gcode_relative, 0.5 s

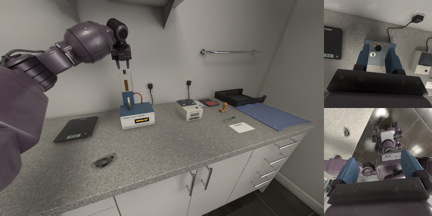R 451 85 533, 0 0 -100, 0 -100 0, 94. L 720 540 349, 36 35 -86, 71 -71 1, 38. Camera 229 42 412, 80 41 -45, 46 -89 0

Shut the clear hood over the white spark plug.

T2 G91 G1 X11.1 Y9.4 Z-19.8 A-0.1 B0.1 C0.0 S13.8
